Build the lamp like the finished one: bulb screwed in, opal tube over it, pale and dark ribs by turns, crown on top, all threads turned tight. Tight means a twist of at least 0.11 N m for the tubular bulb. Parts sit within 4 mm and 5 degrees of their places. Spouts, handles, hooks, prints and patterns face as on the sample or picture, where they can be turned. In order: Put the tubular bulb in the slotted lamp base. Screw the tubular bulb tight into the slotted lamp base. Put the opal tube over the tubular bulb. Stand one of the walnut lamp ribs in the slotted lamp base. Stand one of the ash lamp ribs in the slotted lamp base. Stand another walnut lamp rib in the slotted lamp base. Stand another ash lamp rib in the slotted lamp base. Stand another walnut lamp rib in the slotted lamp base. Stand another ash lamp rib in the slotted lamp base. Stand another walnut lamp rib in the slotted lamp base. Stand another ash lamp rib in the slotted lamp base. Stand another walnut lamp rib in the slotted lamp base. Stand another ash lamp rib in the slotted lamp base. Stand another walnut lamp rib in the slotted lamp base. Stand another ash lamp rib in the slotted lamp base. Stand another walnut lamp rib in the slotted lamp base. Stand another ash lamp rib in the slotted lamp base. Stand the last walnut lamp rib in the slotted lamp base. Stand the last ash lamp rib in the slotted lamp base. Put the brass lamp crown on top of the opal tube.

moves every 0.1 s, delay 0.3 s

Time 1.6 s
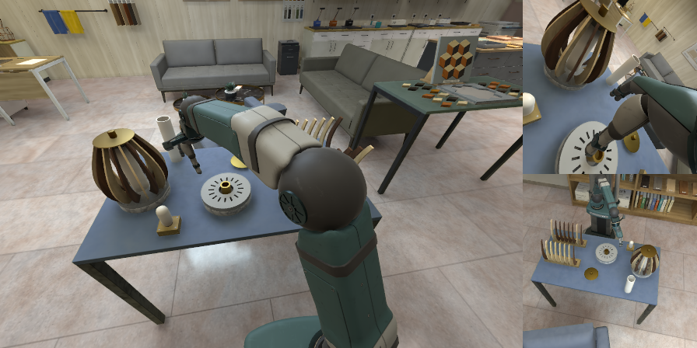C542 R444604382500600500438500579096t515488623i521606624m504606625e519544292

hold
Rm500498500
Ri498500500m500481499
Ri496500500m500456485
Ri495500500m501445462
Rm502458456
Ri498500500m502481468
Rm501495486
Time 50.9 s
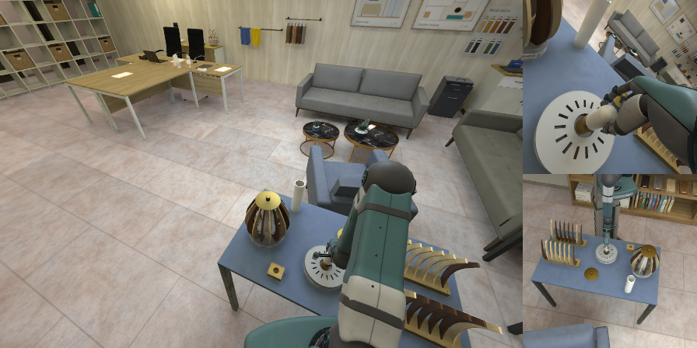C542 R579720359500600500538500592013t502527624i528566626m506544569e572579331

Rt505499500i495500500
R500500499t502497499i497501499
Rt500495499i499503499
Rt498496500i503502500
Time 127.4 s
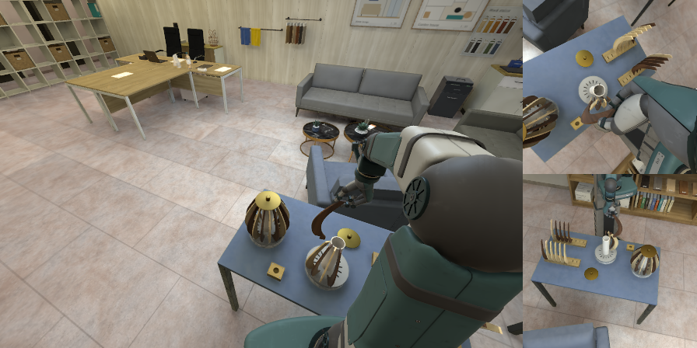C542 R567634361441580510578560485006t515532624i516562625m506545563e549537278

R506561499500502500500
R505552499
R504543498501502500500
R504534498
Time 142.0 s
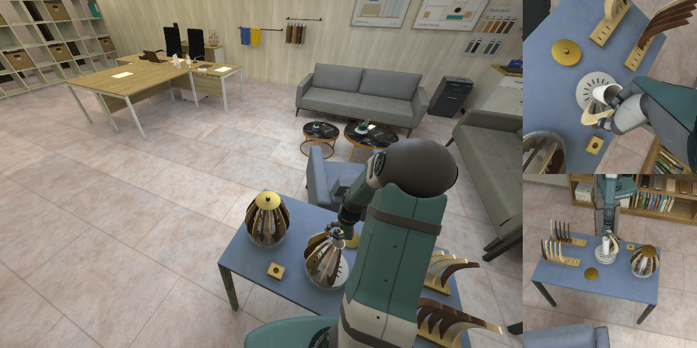C542 R572684365450580534566560455005t515531624i516561625m505541563e560552310

R501502499
R501502499
hold
R500502500
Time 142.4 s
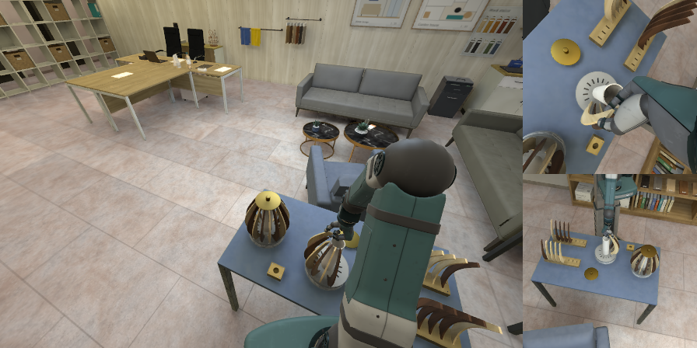C542 R572685365450580534566560455005t515531624i516561625m505541563e560552310

R499503501
R498504501
R497504502
R497503502
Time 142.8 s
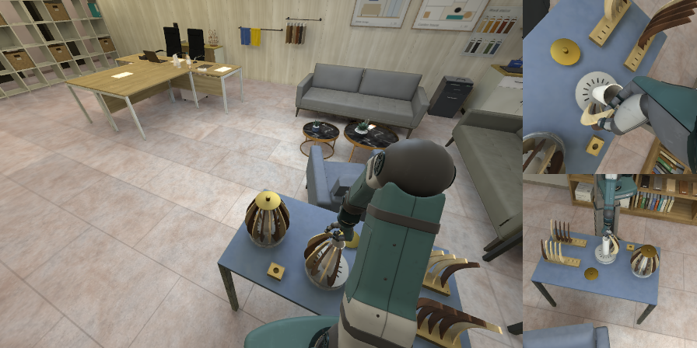C542 R572686365450580534566560455005t515531624i516561625m505541563e561553311

R496503502
R496503502
R498504503
R499505503500499500500
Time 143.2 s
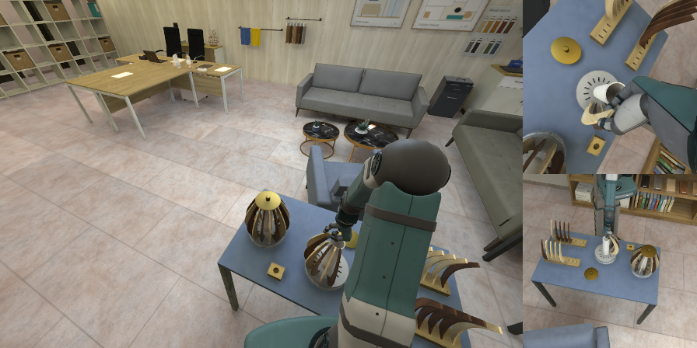C542 R571687366450580534566560455005t515531624i516561625m505541563e560554312

R499504502
R499502501
hold
hold
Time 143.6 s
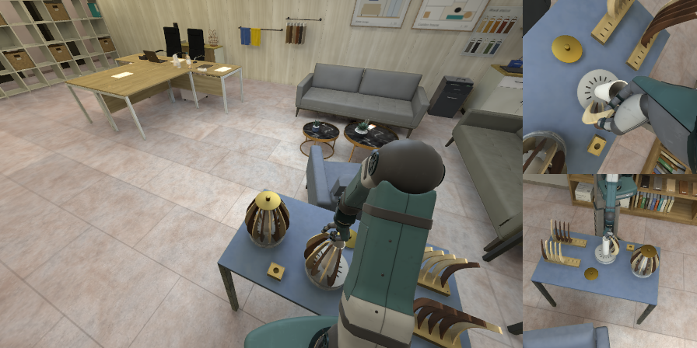C542 R570689367450580533566560456005t515531624i516561625m505541563e560555314

R501499500t501510497i501490497m500499500
R501498500t500503499i500497499m500499500
R500496500t500499500i500501500m500501500
R500495499t500497500i500503500m500501500
R502493497500501500500t500495500i500505500
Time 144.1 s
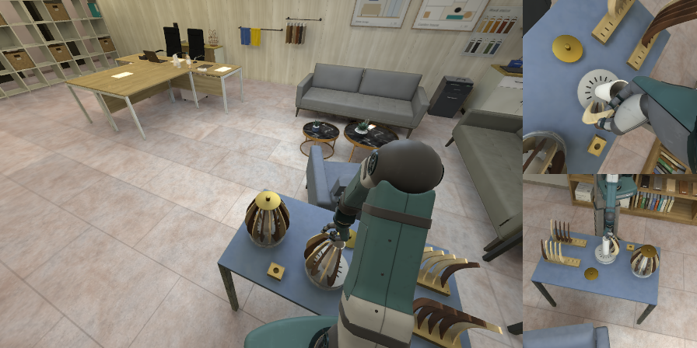C542 R570689367450580533567560456005t515531624i516561626m505541563e560555314

R505489494500502500500t500493500i500507500m500501504
R511481484500506500500t500497500m501501508
R517475472500510500500i500503500m501501508
R521475460500514500500m500502505
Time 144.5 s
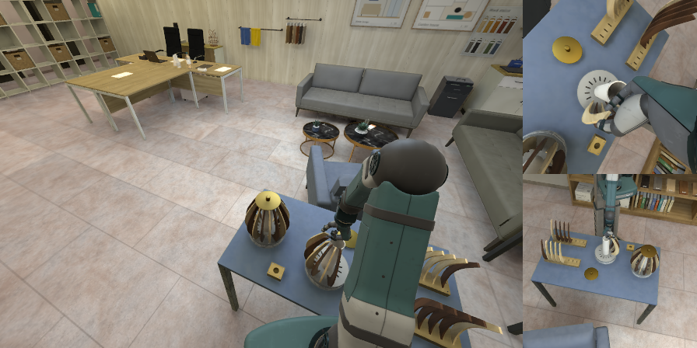C542 R571687366450580534566560455011t515527624i515565626m505541563e560554313

R523481451500517500500m500501504
R525489444500522500500m500500502
R528496439499526500500m500500502
R532500438499529501500m500501501
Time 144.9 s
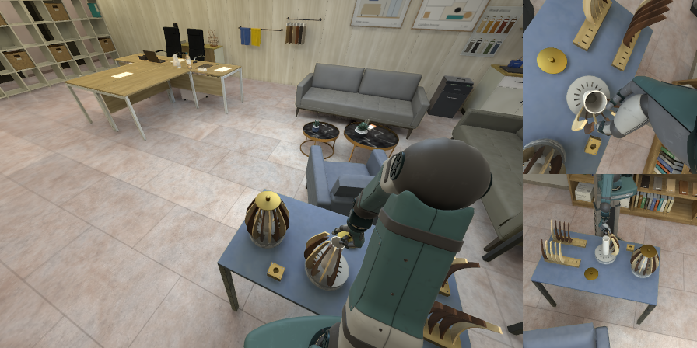C542 R578677354456580542558560445017t515525624i516569626m506543572e560546301

R536501441500532500500
R540501446500533500500
R544501451500533500500
R550503457500532501500
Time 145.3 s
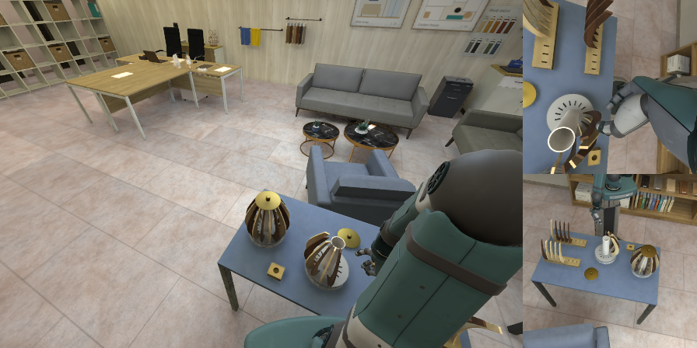C542 R591675329475580555533560428017t515525624i516570626m506543574e562541286

R556506464500531501500
R562513472500528500500
R565520480500524500500
R562528489500519500500
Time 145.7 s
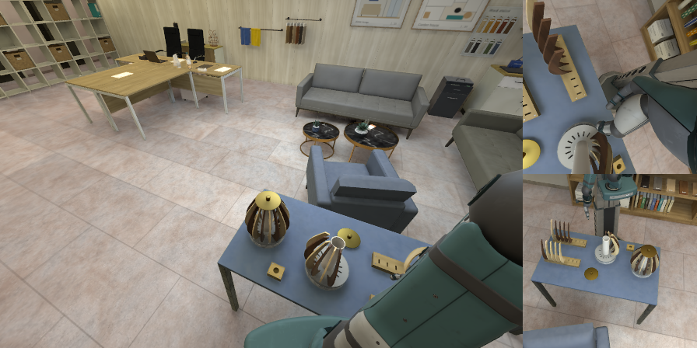C542 R612676310502580560497560420017t515525624i516570626m506544574e568540278

R556533496500514500500
R545532501500510499500
R534527503500507499500
R520519503
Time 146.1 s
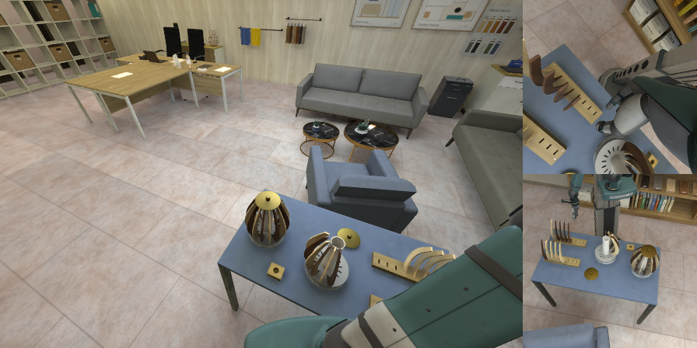C542 R638685302520580556472560425017t515525624i516570626m506544574e586548279

R509511503
R503505502
hold
hold
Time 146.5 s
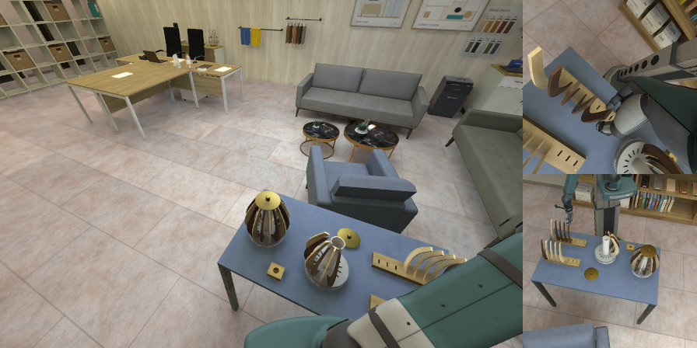C542 R650695303525580554466560427017t515525624i516570626m506544574e599559282

hold
R500500500t500505500i500494500
hold
Ri500494500
Rt500504500i500494500
Rt500504500i500494500
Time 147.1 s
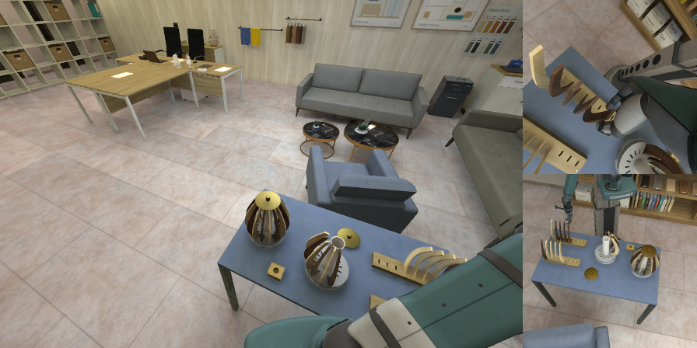C542 R650695303525580555466560427015t515526624i516569626m506544574e601560282

Rt500499500i500498499
Rt500505499i501494498m500500499
Rt501510497i502490496m500500497
Rt501514496i502488496
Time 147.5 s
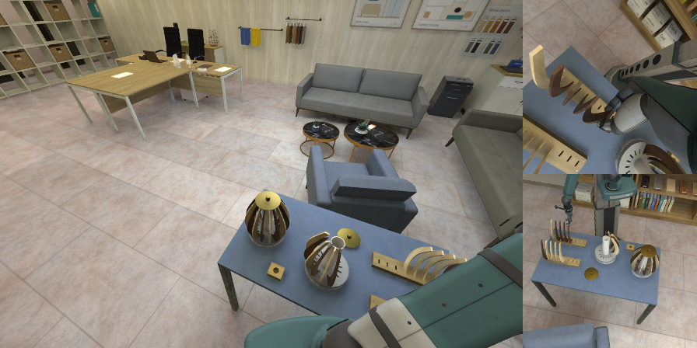C542 R651695303525580555466560427008t515530625i515562626m506544574e601560282

Rm500500497
R500499500t501514496i502488496m500500497
R500497500t501513496m500500497
R500493500m500500497
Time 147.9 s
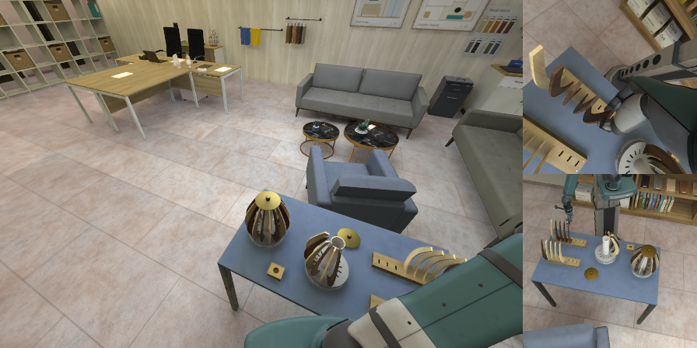C542 R650695303525580555466560427007t515530624i516560625m506544572e601560282

R500489500m500500497
R500485500
R500483500m500500497
R499478502
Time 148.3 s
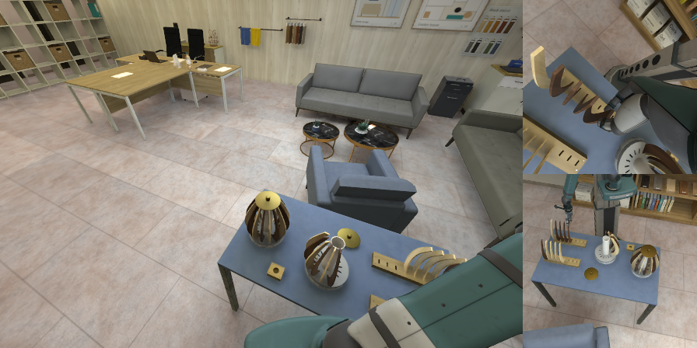C542 R650694303525580555466560427006t515531624i516560625m506544569e600560282

R497472506500498500500m500500497
R493467514500496500500
R489464523500493500500
R484468534500489500500
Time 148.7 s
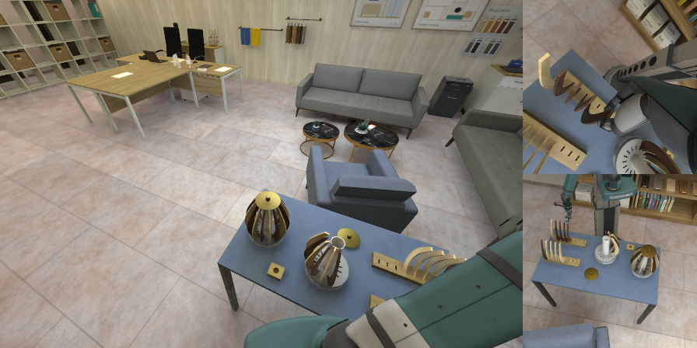C542 R650687303525580555466560427006t515531624i517560625m506544565e595555280

R480477544500486500500
R475487552500484500500
R470495557500482500500
R466499558500481500500
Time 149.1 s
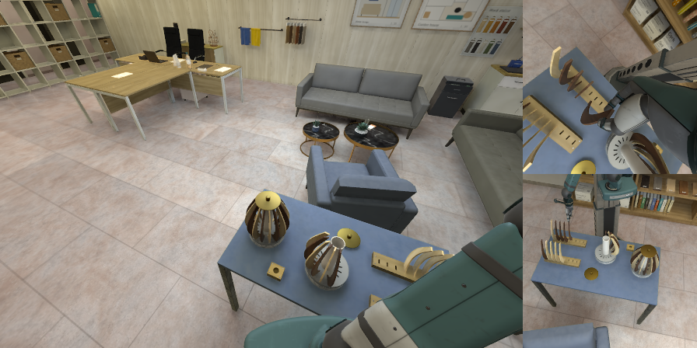C542 R646673313520580557474560425006t515531624i517560625m506544563e585548281

R463500557500481500500
R460500554500481500500
R457500551500481500500
R453500547500481500500t502513496i501488496m500501499
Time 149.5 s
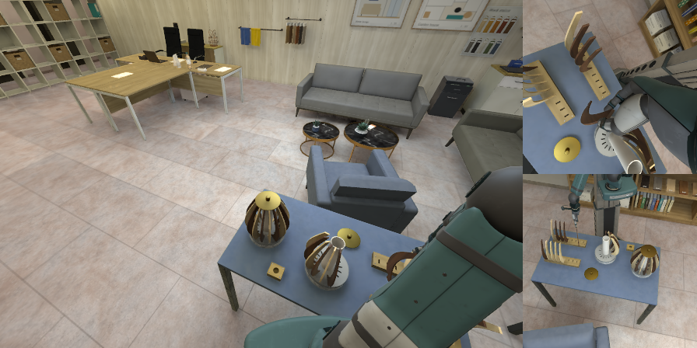C542 R633669336505580560493560420006t515531624i517560625m506544563e579548289

R450501544500482500500
R448502539501482500500
R447503533501482500500
R447507525500483500500
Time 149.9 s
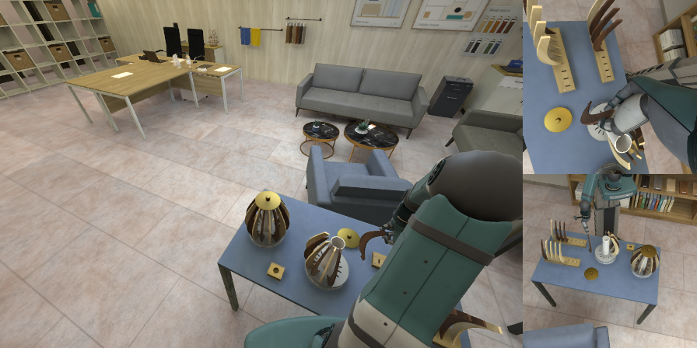C542 R614669357488580559515560421006t515531624i516560625m506544563e572549298

R450512516500485500500
R458516506500488500500
R468518497501491500500
R477518492501494500500
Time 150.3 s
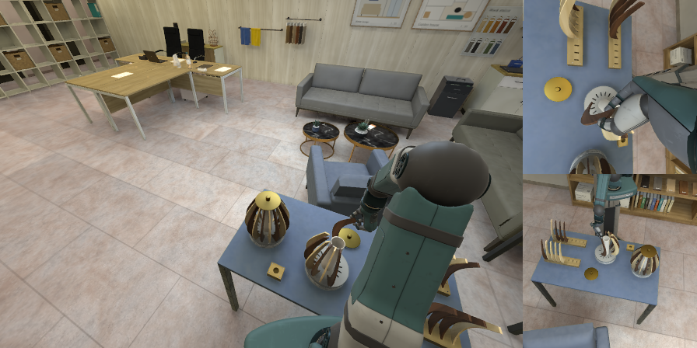C542 R592671371474580554534560428006t516531624i516561625m506545562e564550305

R485516490500496500500
R492513491
R498509493
R500505495
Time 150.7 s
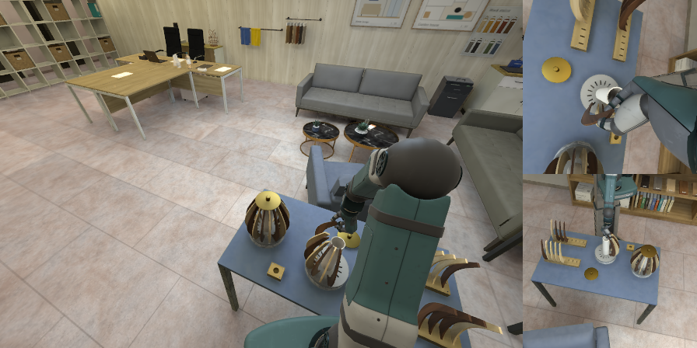C542 R577678371467580551544560433006t516531624i516561625m506545562e560551309

hold
hold
hold
Rm499498500
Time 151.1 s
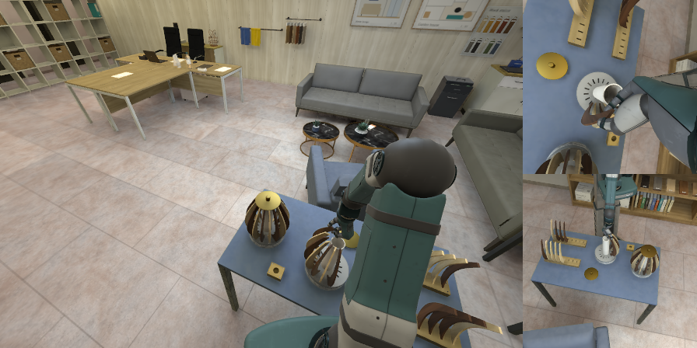C542 R575682368466580550545560434006t516531624i516561625m506545562e559551310

hold
Rm499498500
Rm500498500
Rm500498501
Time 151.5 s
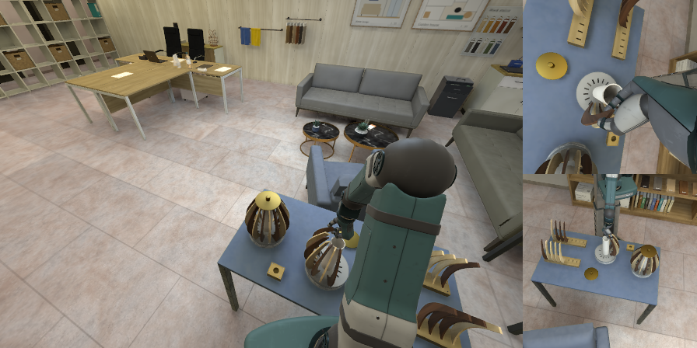C542 R575682368466580550545560434006t516531624i516561625m506545562e560551310

hold
hold
hold
hold
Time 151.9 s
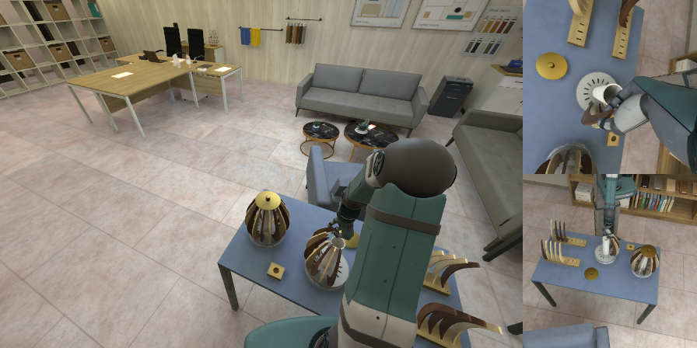C542 R575682368466580550545560434005t516531624i516561625m506542563e560551310

hold
hold
hold
R501500500
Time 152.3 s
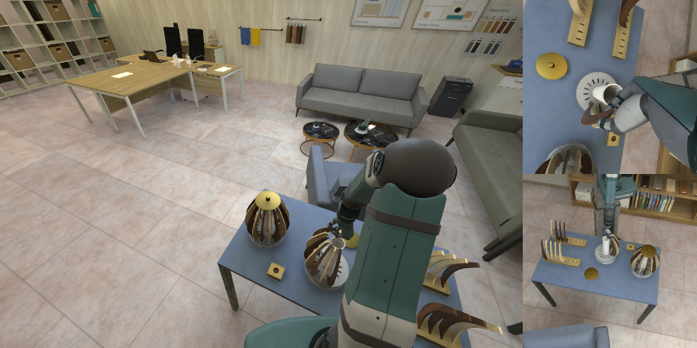C542 R575682368466580550545560434005t516531624i516561625m506541563e560551310

R501501500
R501503500
R501503500500501500500
R502503500
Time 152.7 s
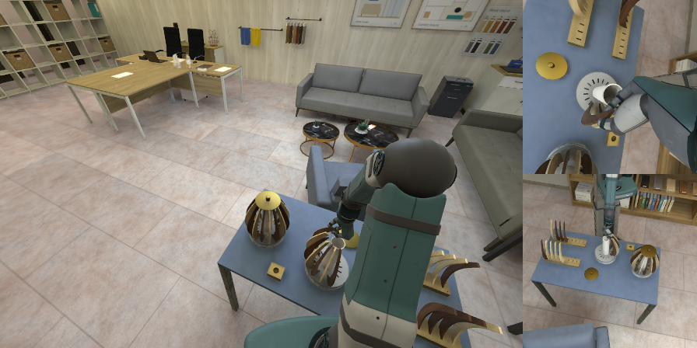C542 R575682368466580550545560434005t516531624i516561625m506541563e560551310

R502503500
R501503499
R501503499
hold
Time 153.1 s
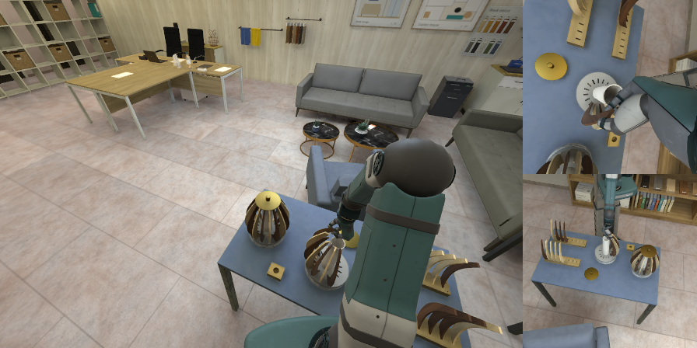C542 R575683368467580550544560433005t516531624i516561625m506541563e560552310

R501502499
R501502499
R501502499
R500502500
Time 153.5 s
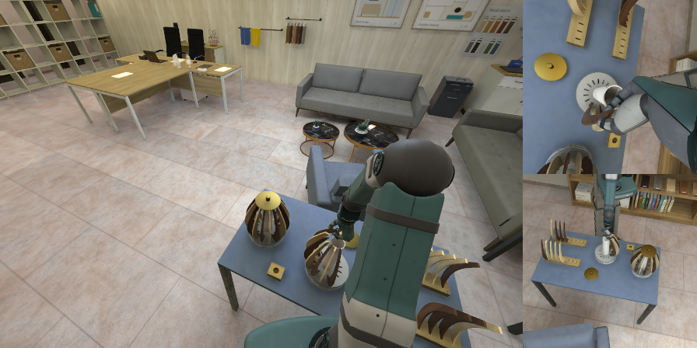C542 R576684368467580550544560434005t516531624i516561625m506541563e561553311

R499503500
R499504501
R500500500
R501500500
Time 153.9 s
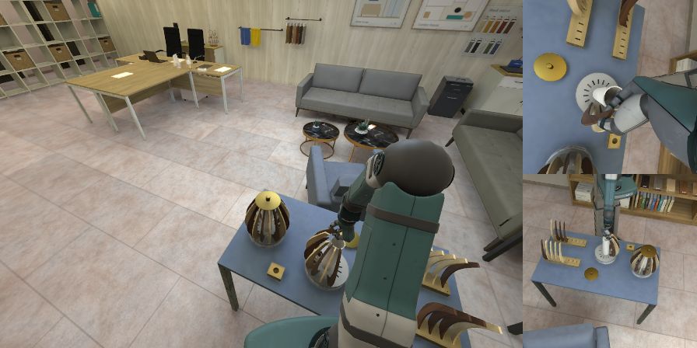C542 R576685368467580550544560434005t516531624i516560625m506541563e561553312

hold
hold
hold
hold
